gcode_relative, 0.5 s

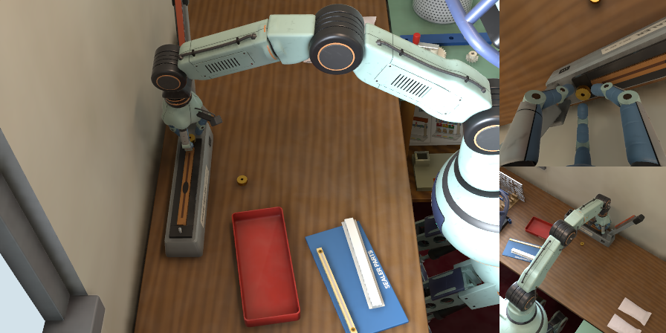R 621 -54 96, 1 -15 -99, 80 59 -8, 31, tips 0 -24 147, 21 12 147, -20 12 147. Base. Camera 287 1017 1317, 12 -62 -77, -99 -9 -8

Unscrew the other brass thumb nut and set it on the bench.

G91 G1 X0.0 Y-0.1 Z0.0 A4.3 B-6.8 C-56.2 S31.2
